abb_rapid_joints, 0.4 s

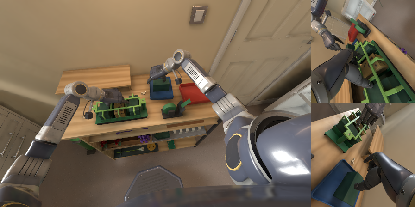R joints 36 55 -58 63 75 -68 -80, 619 -171 131, 33 -4 -94, 12 99 0, 55, tips 15 -1 124, 15 94 125, 6 44 74, -10 40 66, -21 39 59. L joints 36 47 -67 78 72 -70 -77, 533 75 111, 31 -4 -95, 12 99 0, 65, tips 15 7 124, 15 -102 125, 7 -43 74, -10 -40 66, -21 -39 59. Torso joints 645. Base. Head -16 56. Camera 103 -20 694, 53 -15 -83, -27 -96 0
T_ROB_R: MoveAbsJ [35.6,54.7,-58.3,62.8,74.6,-68.1,-79.9], vmax, fine, tool0;
T_ROB_R: g_MoveTo 54.7;
T_ROB_R: Set_thumb [15.0,-0.8,124.1];
T_ROB_R: Set_index [15.1,94.4,125.3];
T_ROB_R: Set_middle [6.1,43.5,73.9];
T_ROB_R: Set_ring [-10.0,40.2,66.1];
T_ROB_R: Set_little [-21.3,39.3,59.2];
T_ROB_L: MoveAbsJ [36.0,46.9,-66.6,78.3,72.1,-69.5,-77.1], vmax, fine, tool0;
T_ROB_L: g_MoveTo 64.9;
T_ROB_L: Set_thumb [14.7,7.3,124.0];
T_ROB_L: Set_index [15.2,-102.1,124.7];
T_ROB_L: Set_middle [6.6,-43.1,74.5];
T_ROB_L: Set_ring [-10.1,-40.3,65.9];
T_ROB_L: Set_little [-21.1,-39.5,59.3];
Set_torso [645.0];
Set_base [0.0,0.0,0.0];
Set_head [-16.0,56.1];

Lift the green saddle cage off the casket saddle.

T_ROB_R: MoveAbsJ [35.5,54.8,-58.3,62.7,74.6,-68.1,-80.0], vmax, fine, tool0;
T_ROB_R: g_MoveTo 54.8;
T_ROB_R: Set_thumb [15.0,-0.7,123.9];
T_ROB_R: Set_index [15.2,93.8,125.5];
T_ROB_R: Set_middle [6.1,43.7,73.9];
T_ROB_R: Set_ring [-10.1,40.4,66.1];
T_ROB_R: Set_little [-21.0,39.2,59.2];
T_ROB_L: MoveAbsJ [35.9,46.8,-66.6,78.0,72.2,-69.4,-77.4], vmax, fine, tool0;
T_ROB_L: g_MoveTo 46.3;
T_ROB_L: Set_thumb [15.3,-2.1,125.6];
T_ROB_L: Set_index [15.6,-91.4,126.7];
T_ROB_L: Set_middle [6.6,-43.1,73.7];
T_ROB_L: Set_ring [-10.1,-40.3,64.9];
T_ROB_L: Set_little [-21.0,-39.4,58.3];
